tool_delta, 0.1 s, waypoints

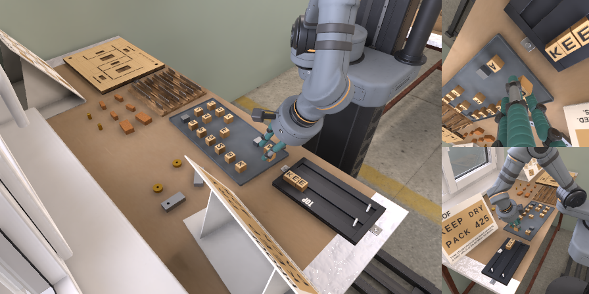R 110 596 618, -27 88 38, 57 47 -67, 31. Base. Camera 1474, -2 69 73, 100 3 0

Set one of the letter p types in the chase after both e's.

R504546476501497504495 B500501500
